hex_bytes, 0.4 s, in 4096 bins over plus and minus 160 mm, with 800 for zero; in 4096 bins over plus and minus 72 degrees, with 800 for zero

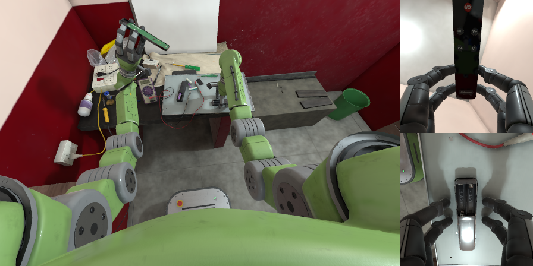R 123 641 534, 0 100 0, -13 0 99, 51, tips 18 -33 146, 18 34 146, -18 35 147, -18 -33 147. L -215 262 516, 47 -87 11, 17 21 96, 30, tips 18 23 145, 18 -23 145, -18 -23 145, -18 23 145. Camera 1387, 0 89 46, 100 0 0

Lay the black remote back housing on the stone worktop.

7F880272180180C80096E8007F47FF8008008008008008008007E77FC80081280480C7E97F0E1A800800800800800800800800800800800800
